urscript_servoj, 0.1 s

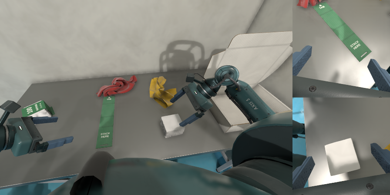R joints -1 49 9 126 -92 93 -48, 344 -247 924, 11 60 -79, 99 -17 1, 110. L joints 5 41 0 128 -108 80 -27, 405 191 933, 38 -62 -69, -86 -51 -2, 110. Torso joints 386. Base. Camera 105 -26 1315, 65 -23 -72, -33 -94 0
servoj([-0.0230, 0.8577, 0.1590, 2.1910, -1.6022, 1.6275, -0.8429]) # right
rq_move(0) # right
servoj([0.0823, 0.7158, -0.0059, 2.2336, -1.8843, 1.3960, -0.4715]) # left
rq_move(0) # left
set_torso([0.386])
set_base([0.000, 0.000, 0.0000])

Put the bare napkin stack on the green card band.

servoj([-0.0269, 0.8696, 0.1115, 2.1818, -1.6197, 1.6428, -0.8915]) # right
servoj([0.1036, 0.7201, -0.0387, 2.2271, -1.8927, 1.4204, -0.4505]) # left
set_base([0.000, 0.000, 0.0001])
